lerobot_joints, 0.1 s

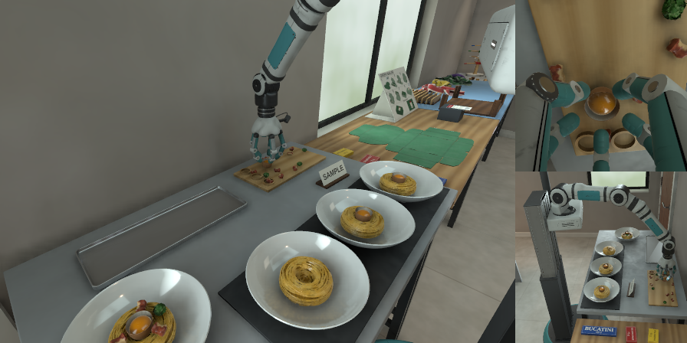R joints 17 83 57 0 40 -125, 679 -195 51, 0 0 -100, -31 95 0, 48, tips 0 -32 146, 31 -10 146, 19 26 146, -19 26 147, -31 -10 147. Torso joints 969. Base. Camera 201 557 456, 51 -73 -46, -83 -56 -3
{"j1.pos": 17.5, "j2.pos": 82.7, "j3.pos": 56.9, "j4.pos": -0.2, "j5.pos": 40.4, "j6.pos": -125.5, "grip.pos": 30, "thumb_x.pos": 0.0, "thumb_y.pos": -32.1, "thumb_z.pos": 146.4, "index_x.pos": 31.0, "index_y.pos": -10.3, "index_z.pos": 146.5, "middle_x.pos": 18.7, "middle_y.pos": 26.0, "middle_z.pos": 146.4, "ring_x.pos": -18.7, "ring_y.pos": 26.0, "ring_z.pos": 146.8, "little_x.pos": -30.7, "little_y.pos": -10.3, "little_z.pos": 146.6, "t1.pos": 968.9, "forward.pos": 0.0, "left.pos": 0.0, "turn_left.pos": 0.0}

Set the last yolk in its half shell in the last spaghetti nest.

{"j1.pos": 17.5, "j2.pos": 84.3, "j3.pos": 55.3, "j4.pos": -0.2, "j5.pos": 40.2, "j6.pos": -125.5, "grip.pos": 30, "thumb_x.pos": 0.0, "thumb_y.pos": -32.2, "thumb_z.pos": 146.4, "index_x.pos": 31.1, "index_y.pos": -10.4, "index_z.pos": 146.4, "middle_x.pos": 18.9, "middle_y.pos": 26.4, "middle_z.pos": 146.3, "ring_x.pos": -18.4, "ring_y.pos": 25.8, "ring_z.pos": 147.0, "little_x.pos": -30.4, "little_y.pos": -9.9, "little_z.pos": 145.8, "t1.pos": 969.0, "forward.pos": 0.0, "left.pos": -0.1, "turn_left.pos": 0.0}
